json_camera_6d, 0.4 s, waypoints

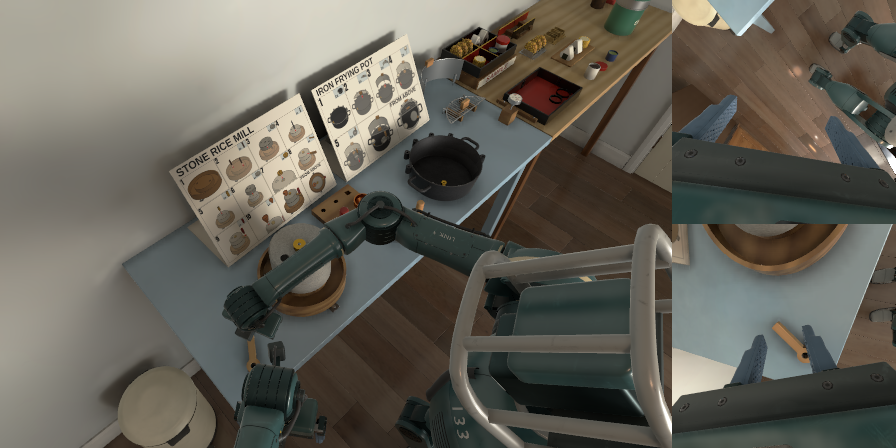R -175 222 987, -7 35 93, 92 39 -8, 45. L -87 343 741, -1 61 79, 99 12 -7, 110. Base. Camera 1032, 1 -60 -80
{"right": {"position": [-0.175, 0.222, 0.987], "rotation": [0.394, -0.850, 0.351, 0.917, 0.390, -0.085], "gripper": 0.045}, "left": {"position": [-0.087, 0.343, 0.741], "rotation": [0.140, -0.784, 0.605, 0.990, 0.120, -0.074], "gripper": 0.110}, "base": [0.000, 0.000, 0.000]}

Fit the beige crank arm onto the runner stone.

{"right": {"position": [-0.191, 0.276, 1.004], "rotation": [-0.115, -0.947, 0.300, 0.990, -0.087, 0.108], "gripper": 0.045}, "left": {"position": [-0.087, 0.344, 0.741], "rotation": [0.140, -0.784, 0.604, 0.990, 0.119, -0.074], "gripper": 0.110}, "base": [0.000, 0.000, 0.000]}
